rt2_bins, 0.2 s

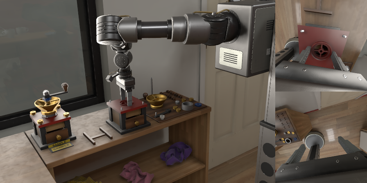R 455 -282 368, 0 0 -100, 0 -100 0, 110. L 430 450 125, 0 0 -100, 99 -10 0, 69. Base. Camera -781 1090 674, 81 -47 -35, -52 -85 -5

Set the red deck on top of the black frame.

0 128 128 128 128 128 128 0 128 128 127 128 127 128 117 128 128 128
